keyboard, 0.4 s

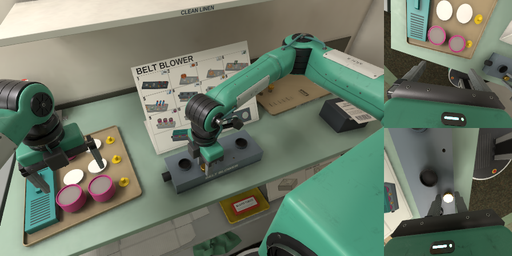R 17 546 391, 0 100 -1, 49 -1 -87, 34. L -287 423 288, 0 100 0, 85 0 52, 110. Base. Camera 610, -3 70 71, 100 4 0

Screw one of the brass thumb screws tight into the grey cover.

R> e6 x34
